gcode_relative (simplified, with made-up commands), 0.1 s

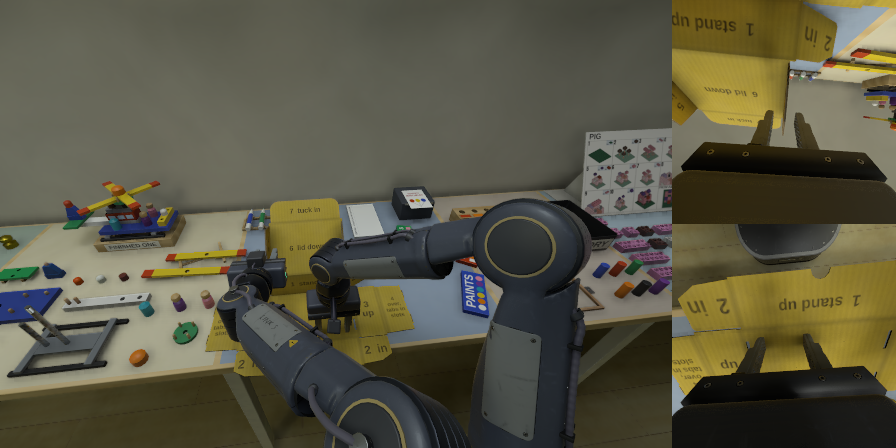R 424 -46 15, 0 0 -100, 0 100 0, 54. L 552 101 147, 94 -3 -33, 3 100 -1, 30. Base. Camera 57 -11 614, 78 -9 -62, -11 -99 0

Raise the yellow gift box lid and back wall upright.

T2 G91 G1 X-10.0 Y5.6 Z2.2 A-0.8 B1.4 C-0.5 S29.8
